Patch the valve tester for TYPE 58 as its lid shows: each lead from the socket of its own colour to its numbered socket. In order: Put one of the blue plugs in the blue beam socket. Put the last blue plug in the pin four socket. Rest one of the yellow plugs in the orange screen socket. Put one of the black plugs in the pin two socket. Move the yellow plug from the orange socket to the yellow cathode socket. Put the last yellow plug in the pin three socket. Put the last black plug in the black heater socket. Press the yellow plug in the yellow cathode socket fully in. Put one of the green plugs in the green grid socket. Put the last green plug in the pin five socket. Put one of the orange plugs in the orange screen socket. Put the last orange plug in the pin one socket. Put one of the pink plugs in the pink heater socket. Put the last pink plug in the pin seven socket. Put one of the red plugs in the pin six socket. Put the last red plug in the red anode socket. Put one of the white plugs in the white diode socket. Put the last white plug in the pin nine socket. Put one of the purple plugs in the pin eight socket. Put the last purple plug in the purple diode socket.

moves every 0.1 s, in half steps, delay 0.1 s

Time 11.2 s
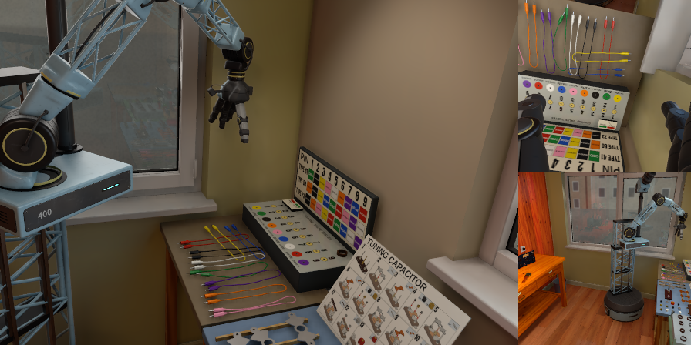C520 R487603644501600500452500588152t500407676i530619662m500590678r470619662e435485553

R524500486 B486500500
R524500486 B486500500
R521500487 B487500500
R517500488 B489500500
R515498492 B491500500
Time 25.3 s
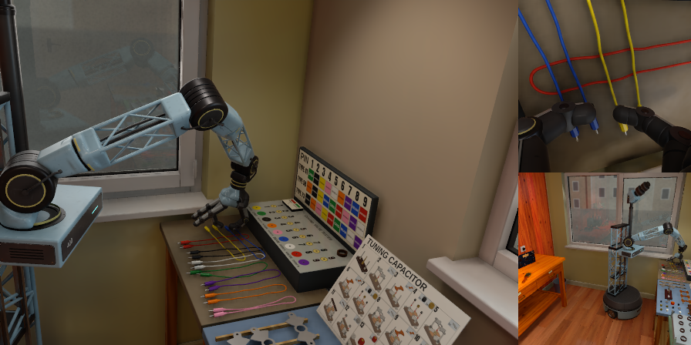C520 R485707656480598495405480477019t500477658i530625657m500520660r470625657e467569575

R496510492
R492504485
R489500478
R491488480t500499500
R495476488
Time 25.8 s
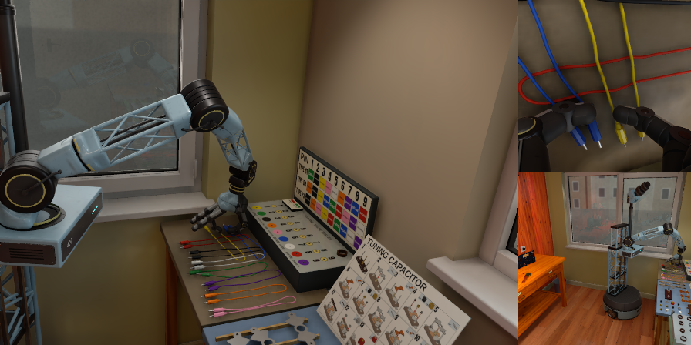C520 R484710653480598495405480477019t500478658i530625657m500520660r470625657e467569573

R497470510498498496500
R499470530496496492500
R501474552494494485500
R503480562493492481500
R503484559491492482500
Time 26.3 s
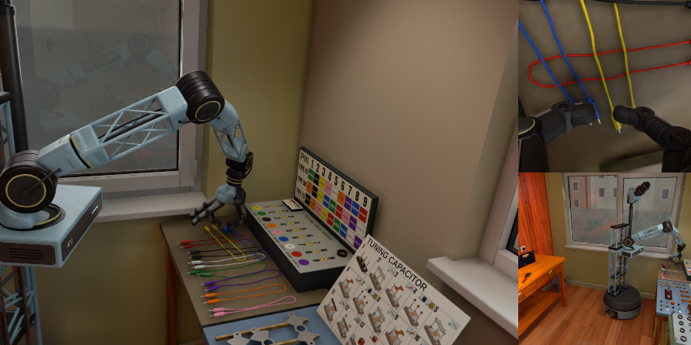C520 R484703659488599492404486474020t500477658i530625657m500520660r470625657e461563581

R501488545493494486500
R502494523
hold
hold
hold
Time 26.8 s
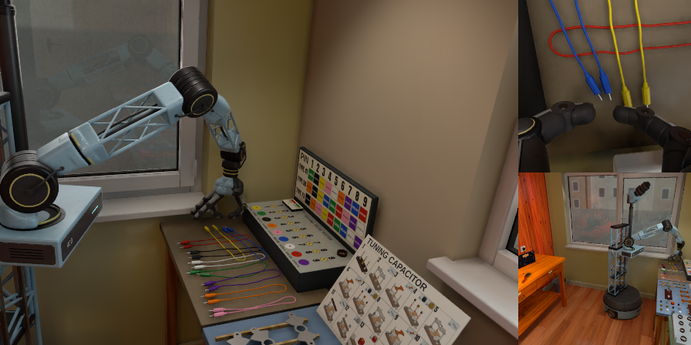C520 R484701667496599488404493472020t500477658i530625657m500520660r470625657e457563588

R500492500500508497500
R500482500499518494500
R497470500499534494500
R497462497499548492500
R500456497499564489500
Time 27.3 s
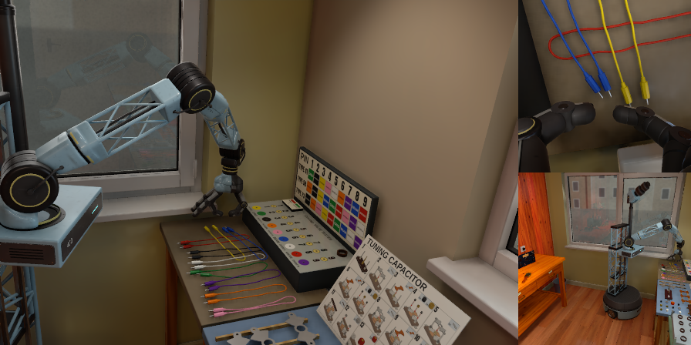C520 R484698667497599489401495484020t500477658i530625657m500520660r470625657e455559589

R497456497499574486500
R498466499499580486500
R500478497499582486500
R498488496500582484500
R497492497500582484500
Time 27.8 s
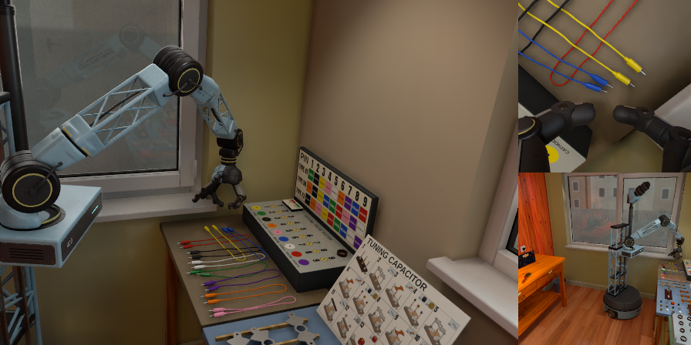C520 R484688666501599489417508556020t500477658i530625657m500520660r470625657e442547594

R497494497502582486500
R500498500504582485500
R500500497504584485500
R498500496504584485500
R498502496506582484500
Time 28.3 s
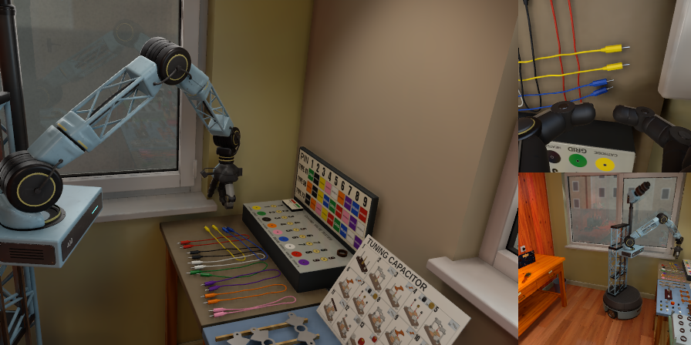C520 R483687666505599489481512597020t500477658i530624657m500520660r470625657e432542601

R498502499506582484500
R497502497506582484500
R498502496507582485500
R498504496507582485500
R500506497510582485500
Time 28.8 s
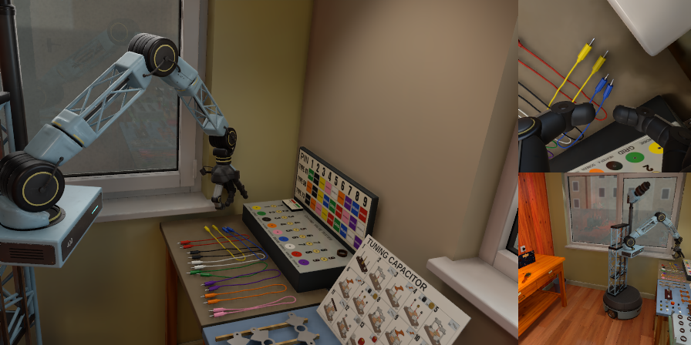C520 R483688665510599489554504584020t500477658i530625657m500520660r470625657e422540609

R497508497510580485500
R498508496510580485500
R498510496510582485500
R500512497511582483500
R498514496513580485500
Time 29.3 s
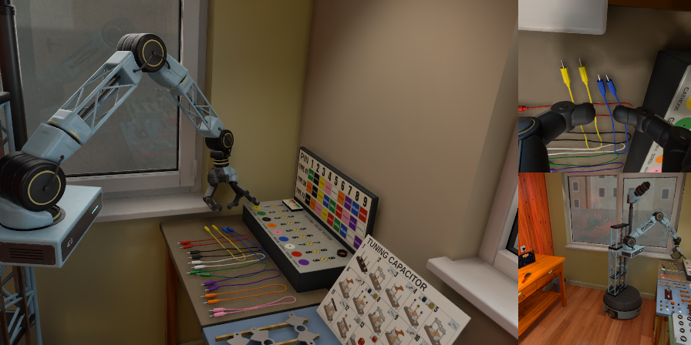C520 R483691664515598489597488523020t500477658i530625657m500520660r470625657e411542618

R497514497513580485500
R498514496514582486500
R497514497516582484500
R498514496516580484500
R495514496516580484500
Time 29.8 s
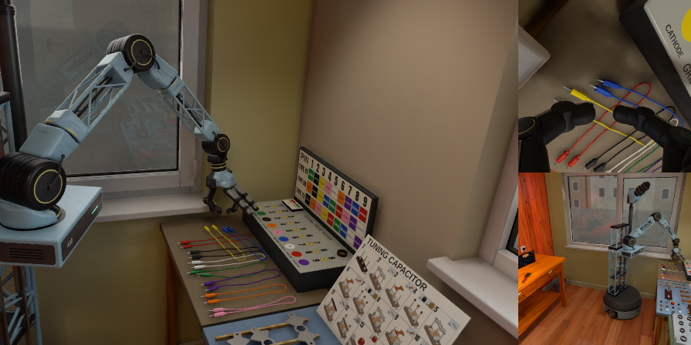C520 R483694664518598489587479456020t500477658i530625657m500520660r470625657e402545625

R498516496516580484500
R498514496518580484500
R498516496518578484500
R497514497518576484500
R497512497516568487500
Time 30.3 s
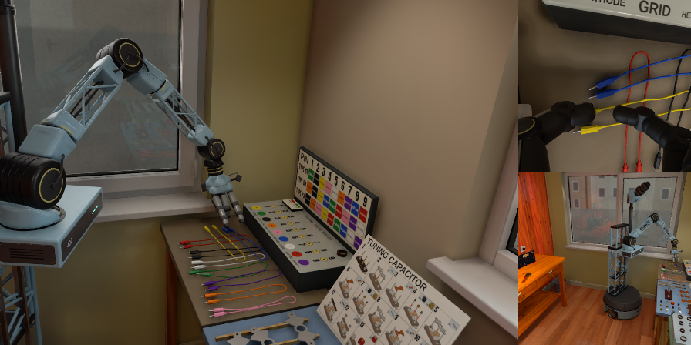C520 R482698663523597490531482407020t500477658i530625657m500520660r470625657e391551634

R498510499513556490500
R500506497511538493500
R498504499507524495500
hold
hold
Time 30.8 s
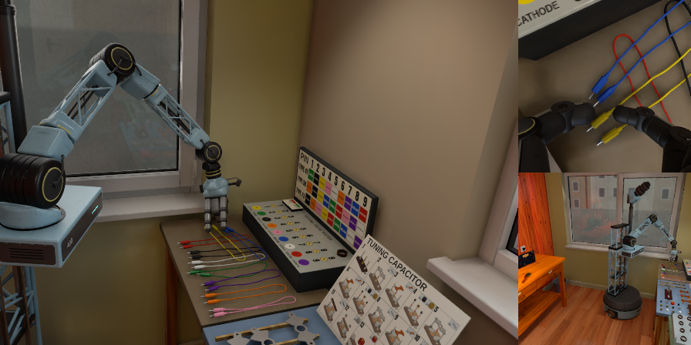C520 R482701662526596490486493401020t500477658i530625657m500520660r470625657e384556640

R501500498500500500500
hold
R501500498t500499500m500502500
R511504499498500509500t500497500m500504500
R523510498496502517500
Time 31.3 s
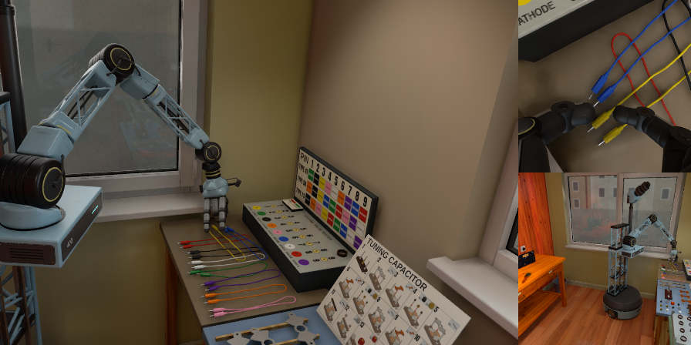C520 R482701662526596489485493401021t500476658i530625657m500521660r470625657e385557640

R539518494493504530500
R545524493492504538500
R541526495496502533500
R525530495498502522500
R510526498500502510500
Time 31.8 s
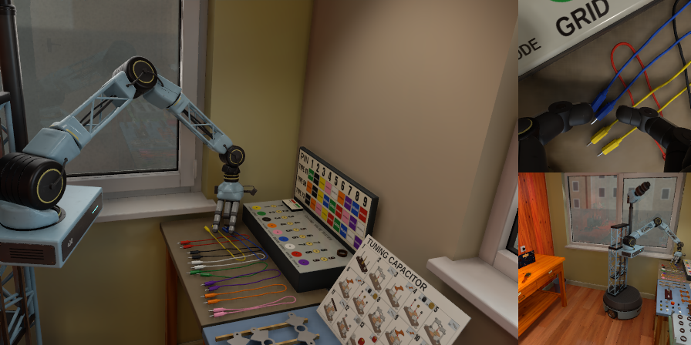C520 R490706661502599483485484402027t500474658i530625657m500524660r470625657e404566638

R503522500
R500516500
R500510500t500503500m500499500
R500506500t500507500m500495500
Rt500506500
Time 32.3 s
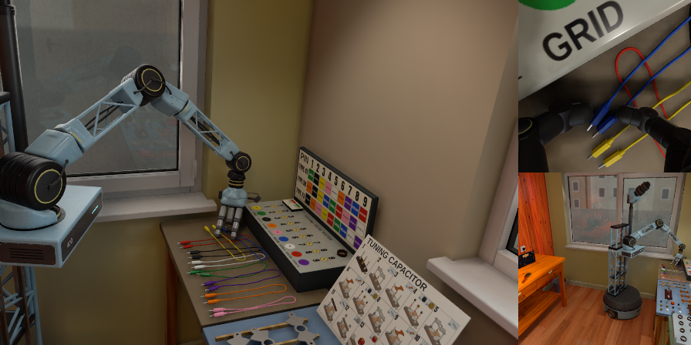C520 R491711661498599483485483403026t500474658i530625657m500524660r470625657e410571638

Rm500495500
Rt500503500m500495500
Rm500495500
Rt500503500m500495500
Rt500503500m500495500
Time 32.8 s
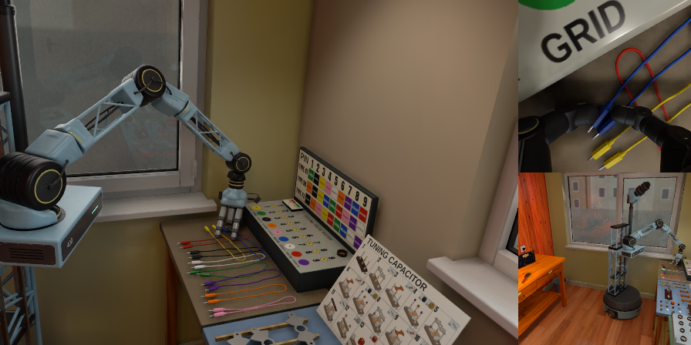C520 R491712661498599483485483403012t500481658i530625657m500516660r470625657e410571638

Rt500504500m500499500
Rt500501498i500499501m500497498r500499501
Rt500506495i500494505m500490494r500494505
Rt500509493i500493506m500483490r500493506
Rt500511493i500492506m500483490r500492506
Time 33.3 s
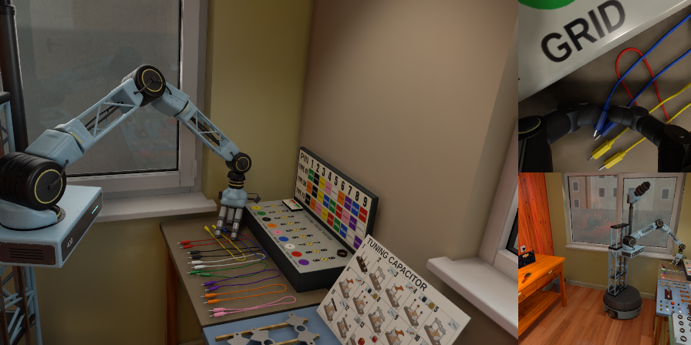C520 R491712661498599483485483403005t500483657i530622659m500512658r470622659e410571638

R500496500t500512494i500492506m500482490r500492506
R500490500t500510495i500492506m500484492r500492506
R498482499t500507497i500492505m500489495r500492505
R498476499t500504498i500492505m500492496r500492505
R500464500i500492505r500492505
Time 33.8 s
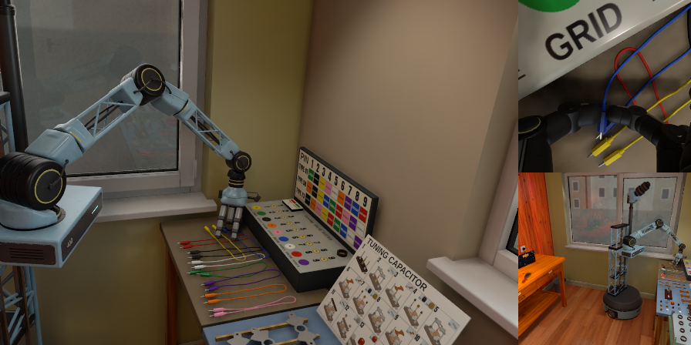C520 R491710661498599483485483403004t500484657i530611667m500512660r470611667e409570638

R501456498t500505497i500492505r500492505
R501460498i500492505r500492505
R501472498i500492504r500492504
R500486500
hold
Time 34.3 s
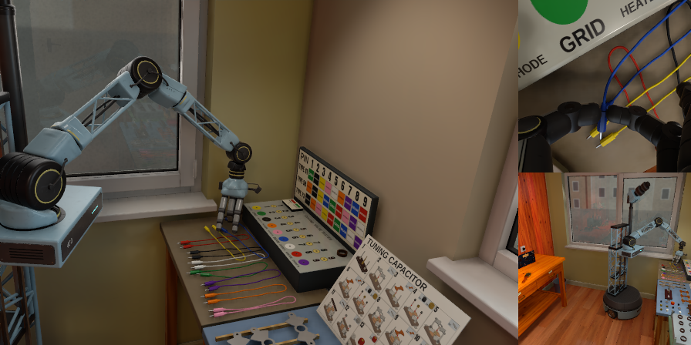C520 R491701661498599483485483403004t500484658i530599674m500512660r470599674e407564636

Ri500497501r500497501
hold
R501500498
R508496491504500498500
R517490483511502496500
R530480470519504493500
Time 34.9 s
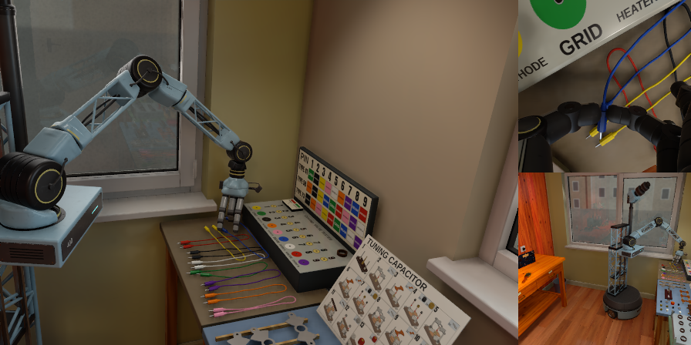C520 R492700660499599485485485402004t500484658i530594676m500512660r470594676e407563635

R542474459526506488500
R551470448531508487500m500491495
R556468442536508485500t500507496m500489493e544430419
R556468445534506487500t500508495m500487492e547438415
R547472453529506487500t500509495m500485491
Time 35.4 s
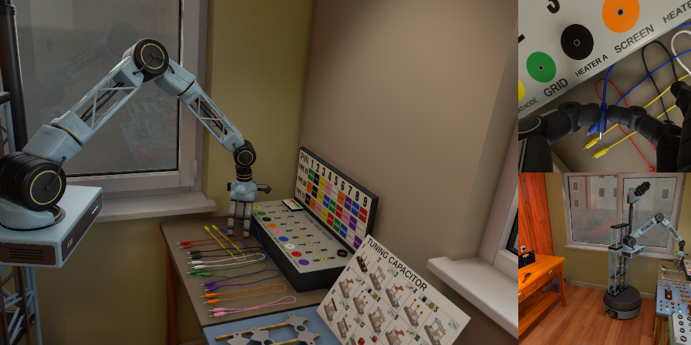C520 R505693648509599511479512403004t500484658i530594676m500512660r470594676e415547620

R542476459525506489500t500510494m500483489
R539478462525504489500i500499501m500484490r500499501
R538478464521504487500t500508495m500486491
R535480464514504483500t500510494m500484490
R531482469511504481500t500511494m500482489
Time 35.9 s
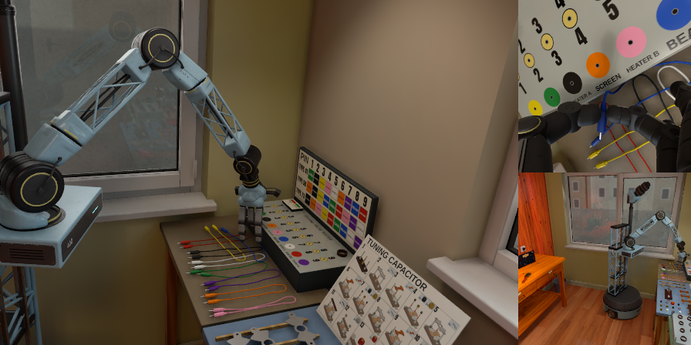C520 R517686638523592531478536409004t500484658i530594677m500512660r470594677e430534594

R529484475508506481500t500510494m500483489
R522488477501506483500t500511494i500501499m500482489r500500499
R513490487496504483500t500510494i500500499m500483489
R510494491494504482500t500507496i500499500m500489493r500499500
R511496486494504482500t500504497m500492495
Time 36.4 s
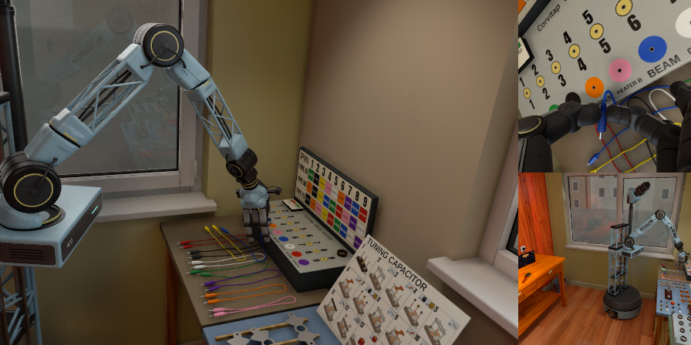C520 R522683633538588530480540410004t500484658i530593677m500512660r470593677e434531582

R514492483491506480500t500506496i500501500m500489493r500501500e531498440
R514490486483508470500t500508496m500487492e514500477
R516488490477510462500t500509495m500485491e501506514
R518490484473514457500t500510494m500483489e494514542
R520490483471514453500t500512493m500481488e493524562
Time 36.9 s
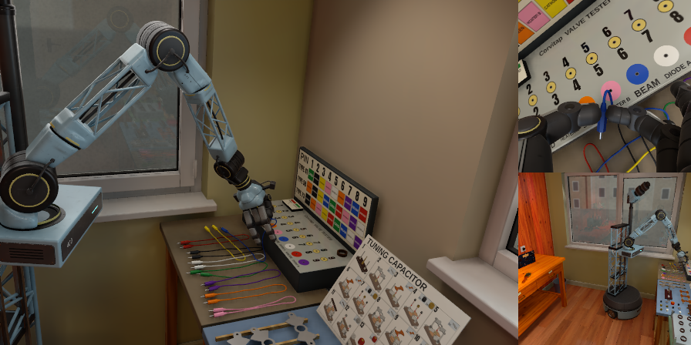C520 R527680628564576512483530406004t500484658i530594676m500511660r470594676e438531576

R518492484471514450500
R518492484471514450500t500513493m500480488
R518492481471516450500
R518490484471516450500
R518490484471514450500
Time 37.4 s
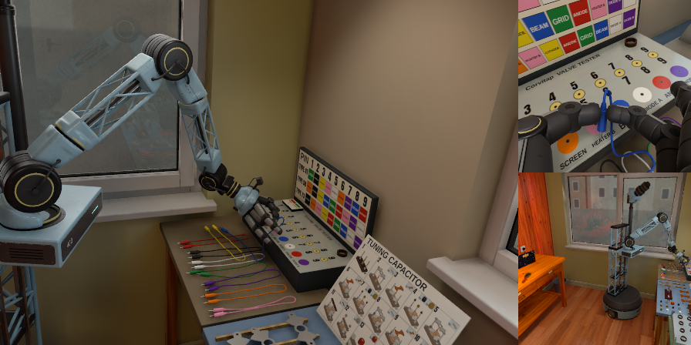C520 R533677623590543487480513403004t500484658i530594676m500512660r470594676e438543595

R520492483471514450500
R518494484473514449500
R517496486476512451500
R515504489479510459500
R512512489483508468500
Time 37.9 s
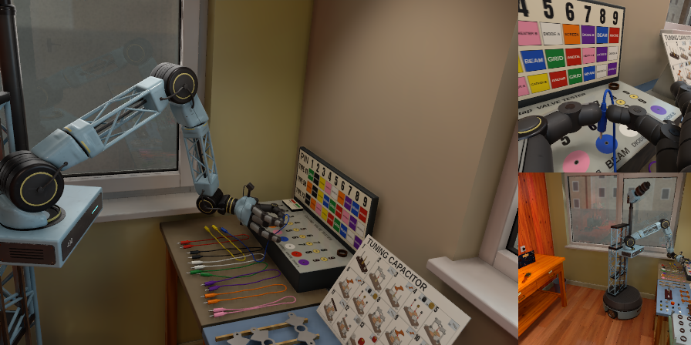C520 R537674618596503473473501404004t500484658i530594676m500512660r470594676e440561611

R508518494488504477500
R504522498493502486500
R501516498498500493500
R501514498500500497500e498520512
Rt500509495i500499500m500485490r500499500
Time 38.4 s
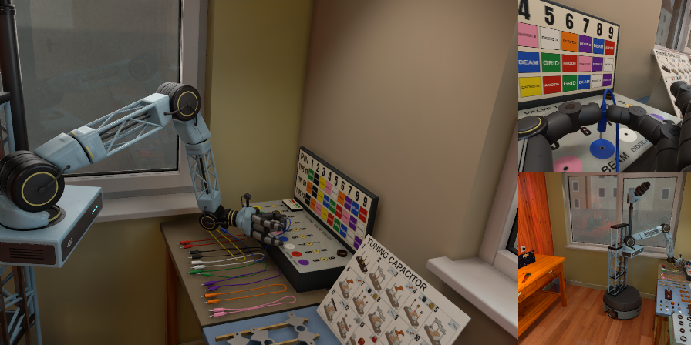C520 R538679617595487470470498405004t500484658i530594677m500512660r470594676e441578619

Rt500506497i500498501m500490494r500498501
Ri500499500r500499500
Rr500501500
R500500500i500501500
R497506497499500502500
R497512495497500500500
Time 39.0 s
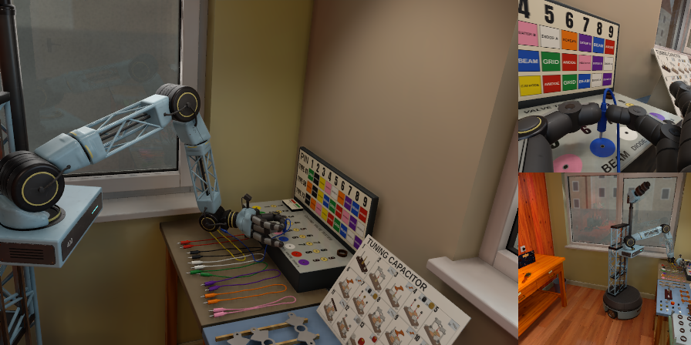C520 R538679617595487470470498405004t500484658i530594677m500511660r470594677e441579620

R498514496
R501514498
R504512498
R505512497
R504508498
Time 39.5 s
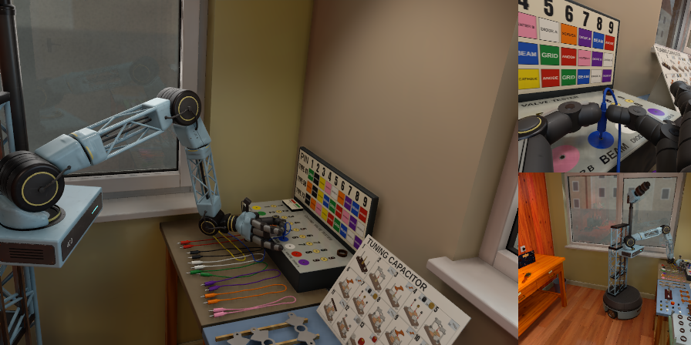C520 R539683617595487470469497405004t500484658i530594677m500511660r470594677e442582621

R500504500
hold
Ri500501499m500489493
Rt500508496m500487492
Rt500509495m500485490
Rt500511493m500482488
R497502500t500512493m500480487
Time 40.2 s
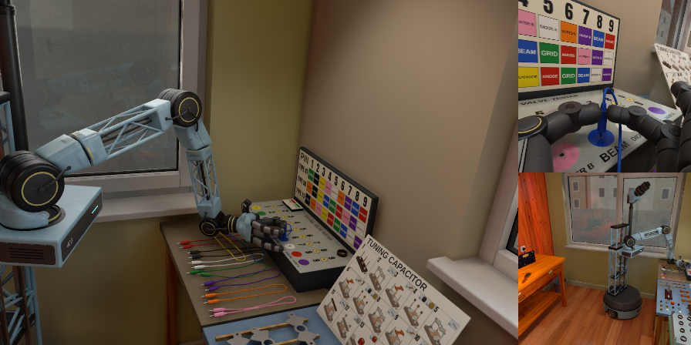C520 R539683616595487470470497405004t500484658i530595676m500512660r470594677e442583621

R494502501m500480486
R496506502
R499508502t500513492
R501510498
R503508497
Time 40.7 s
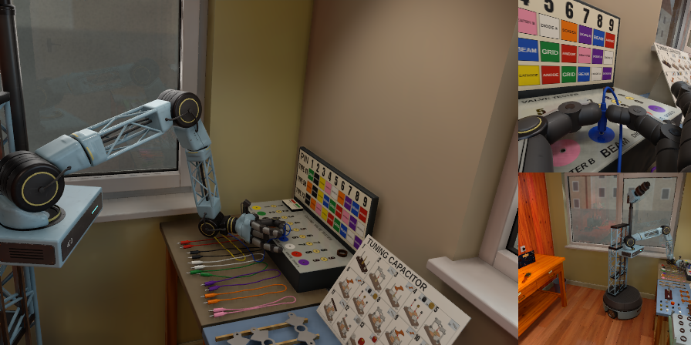C520 R538684617595487470470497405004t500484658i530595676m500511660r470594677e442583621

R505506497
hold
R501504498
R497504500
hold
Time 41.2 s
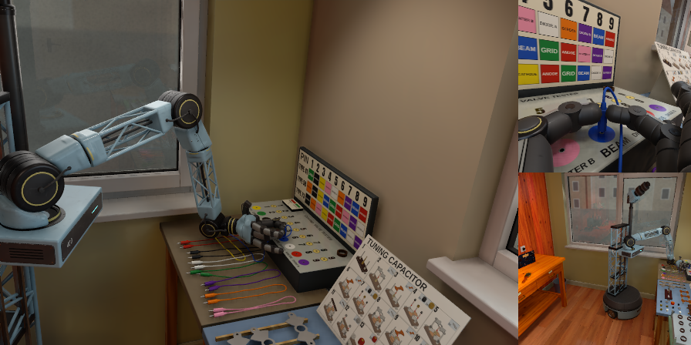C520 R539685616595487470470497405004t500484658i530595676m500511660r470594677e443584621

hold
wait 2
Rt500512493m500480487
Rt500506497m500490495
Rt500499500m500499500
R498500499500496503500m500501500
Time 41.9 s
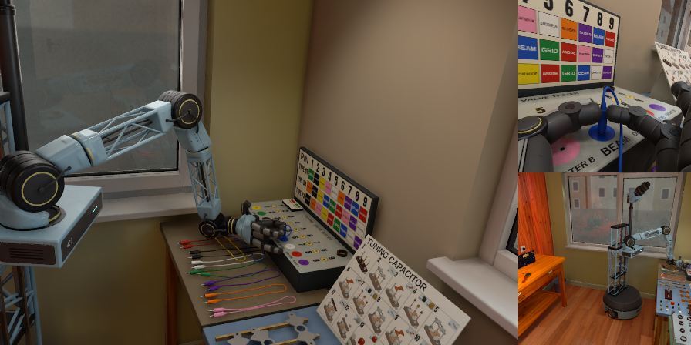C520 R539685617595487470470497405004t500484658i530595676m500511660r470594677e443584621

R500500497501492506500t500499500
R501496498502484510500t500499500m500502500
R501496498501478514500t500498500m500502500
R501494498502472517500t500494500i500504498m500507500r500503499
R503496497502468517500t500492500i500515492m500509500r500511494
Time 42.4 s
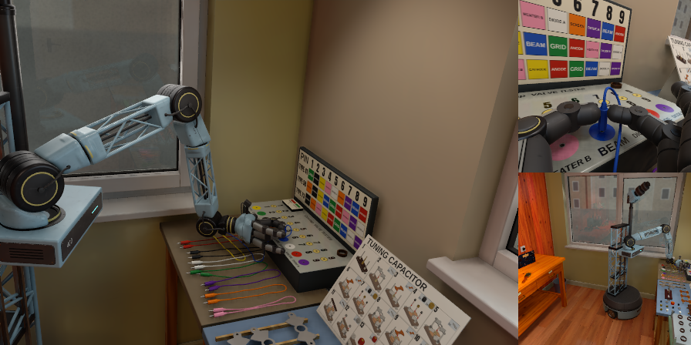C520 R539685617598495482482496402008t500482658i530595676m500514660r470596676e443578618

R503496497502466517500t500495500i500520489m500507500r500522486
R501496498502464520500i500520488r500521486
R501494498501464521500i500515489r500517488e502444460
R500494497496464523500i500510492r500515487
R500496497495464525500r500507494
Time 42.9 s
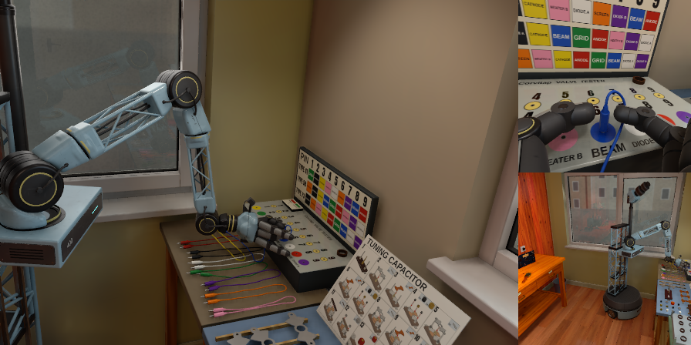C520 R539684617599512513513496401022t500476658i530619662m500521660r470620661e443565610

R503496497494464526500i500505496r500503498
R503498497491466529500i500503497
R501498498486466533500
R500498500482468537500
R501498498478472539500i500501499e487432434
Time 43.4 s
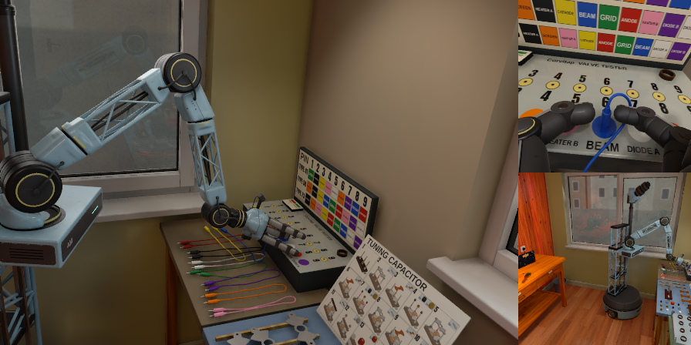C520 R539684618585537538543495410022t500476658i530624658m500521660r470624658e445551595

R501498498475480542500e476440454
R501498498475488542500
R503496497475498539500
R504496495475506539500
R503498500477514538500
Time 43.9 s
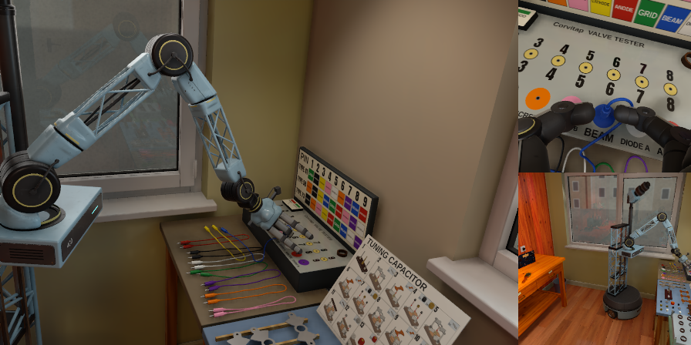C520 R539685617561571536554495416022t500476658i530624657m500521660r470623658e441537582

R503498500478522536500
R500500500479530537500
R500500500481538539500
R500504500484544538500e524528509
R500506503488552539500
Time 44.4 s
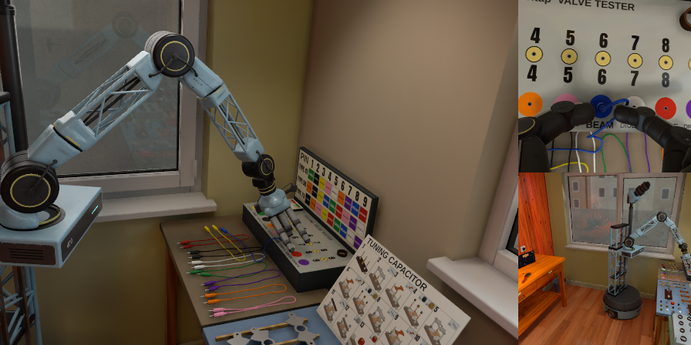C520 R539685616539592508533494406022t500476658i530624657m500521660r470623658e442535577

R500508500491556539500
R500510503495556535500
R500510503497554532500
R499510502500544526500
R500506500500530516500t500501500m500499500
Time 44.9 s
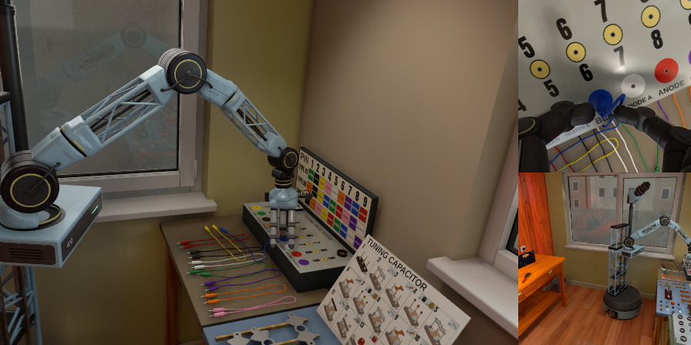C520 R539687616506599491483492402022t500476658i530624657m500521660r470623658e452549581

R500504500501516508500t500505500m500495500
R500502500500506503500
Rt500505500m500495500
Rt500499500m500494500
Rm500495500
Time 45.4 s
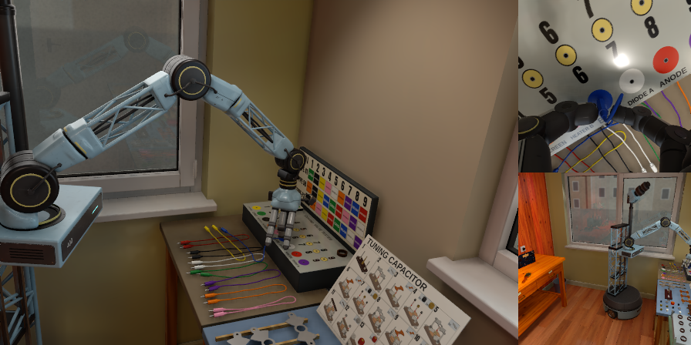C520 R539688616502600491476492403012t500480659i530624657m500516660r470623658e453551582

R500500500m500494499
Rm500494499
Rt500502499m500498499
Rt500507496i500495504m500493495r500499501
Rt500512495i500493506m500487492r500494505
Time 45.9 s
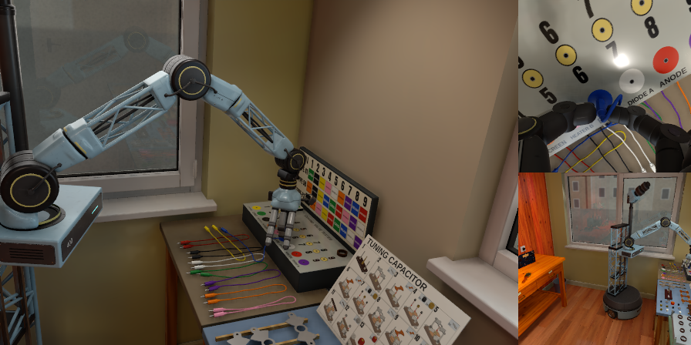C520 R539688616502600491477492403009t500479658i530624657m500511660r470623658e453551582

Rt500512494i500493506m500485491r500491508
Ri500492506r500491507
Ri500492506r500492506
Ri500492506m500485491r500494504
Rt500511494i500492505m500484491r500497502
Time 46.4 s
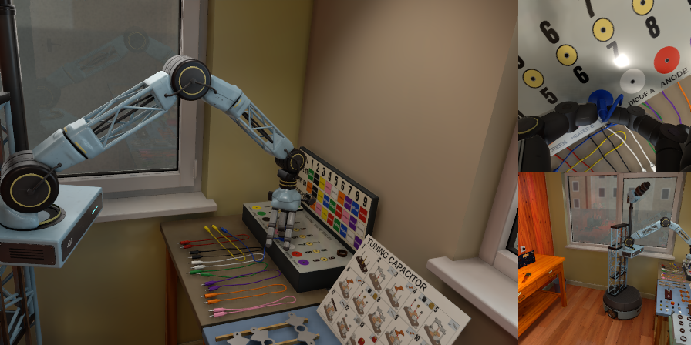C520 R539688616502600491477492403006t500481658i530613666m500510659r470610669e453551582

R498500499498500496500i500492505
R497502497498500490500i500492505m500483490
R496508499500500490500t500512493i500492505
R497514497t500513493i500493504m500481488
R498520496t500514493i500496502m500480488
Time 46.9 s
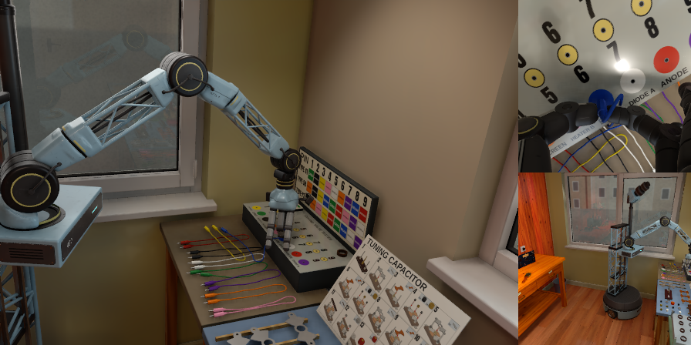C520 R538688616507599491476493403005t500481657i530600674m500510659r470606672e451549583

R501524496
R498528496i500498500
R495528496
R496530499i500497501
R498528499
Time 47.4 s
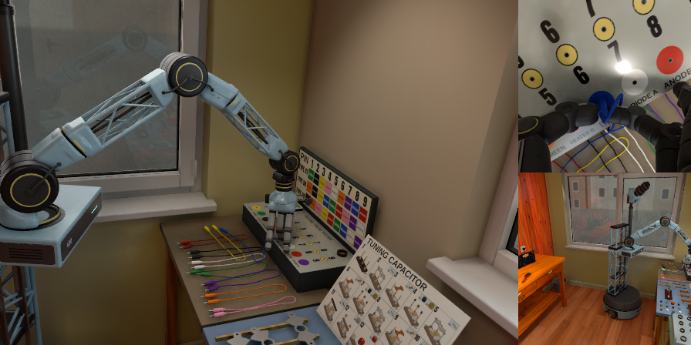C520 R538691617508599492476494403006t500481657i530597675m500511659r470605672e452550584

hold
R502518494
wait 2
R502512494t500513494i500499500m500481489r500504497
R502504494t500509496i500506497m500487493r500509494
R499496494499500502500t500501500i500520488m500501499r500516488
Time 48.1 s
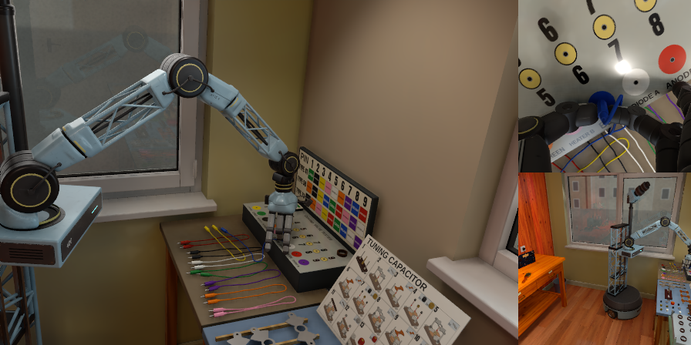C520 R538691617507599491476493403005t500481657i530597675m500510659r470606671e451550584

R498486496t500494502i500523486m500512501
R488472498t500490501i500519487m500518501r500509493e489480491
R477460502t500487501i500512491m500519501r500505496e482468490
R464458506t500491500i500507494m500509500r500505496
R456458513t500496500r500505495
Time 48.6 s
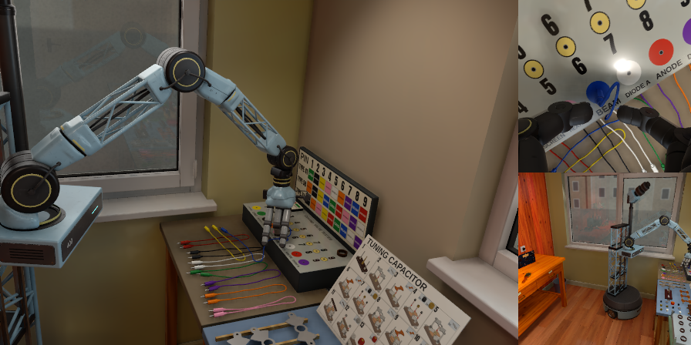C520 R535685616507599491476493403032t500472659i530622659m500527660r470620661e449546583

R450452513t500500499i500502498m500499500
R451442512r500504496
R462446508r500503497
R476460506r500503497
R489482504
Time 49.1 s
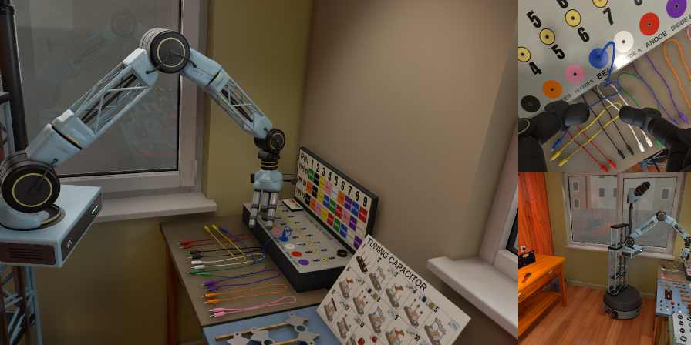C520 R523672619508599491476493403034t500470658i530624657m500528660r470620661e438534582

R497494500r500503497
Rr500503497
Rr500506494
R499500502
R492504506
R483508514498500499500t500502500m500499500
